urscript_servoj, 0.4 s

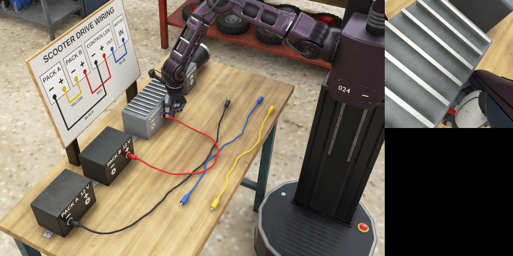R joints -21 113 -37 91 -61 37 -16, 298 -566 42, 57 -5 -82, -82 -5 -57, 9, tips 6 30 102, 21 51 105, 4 53 105, -8 36 47, -19 35 43. Torso joints 661. Base. Camera 1261 106 1072, -63 -37 -68, -50 86 0
servoj([-0.3606, 1.9742, -0.6417, 1.5821, -1.0626, 0.6497, -0.2852])
rq_move(228)
set_thumb([0.006, 0.030, 0.102])
set_index([0.021, 0.051, 0.105])
set_middle([0.004, 0.053, 0.105])
set_ring([-0.008, 0.036, 0.047])
set_little([-0.019, 0.035, 0.043])
set_torso([0.661])
set_base([0.000, 0.000, 0.0000])

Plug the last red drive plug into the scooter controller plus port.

servoj([-0.3712, 1.9563, -0.6098, 1.5412, -1.0644, 0.6764, -0.3063])
rq_move(255)
set_thumb([0.017, 0.067, 0.080])
set_index([0.016, 0.032, 0.096])
set_middle([0.004, 0.032, 0.093])
set_ring([-0.009, 0.037, 0.047])
set_little([-0.018, 0.035, 0.043])
set_base([0.000, 0.000, 0.0002])
